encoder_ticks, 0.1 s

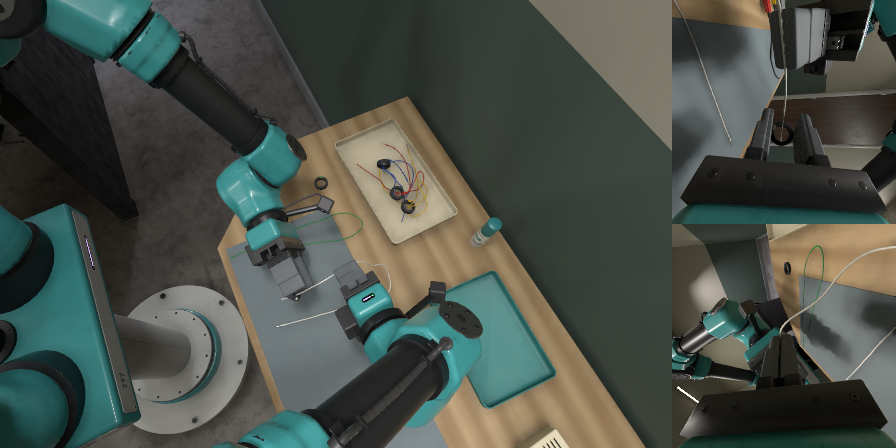R joints 10 38 91 48 70 142, 605 -214 124, 0 91 -42, 6 -42 -90, 1. L joints -20 53 100 95 56 102, 526 -190 110, 1 -99 -14, -32 -13 94, 28. Camera 528 -335 686, 16 34 -93, 89 -45 -1
2159,2479,3080,2593,2841,3661,1,1816,2647,3188,3126,2682,3206,28

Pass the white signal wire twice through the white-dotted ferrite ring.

2182,2460,3141,2643,2821,3588,0,1816,2647,3188,3127,2682,3206,1
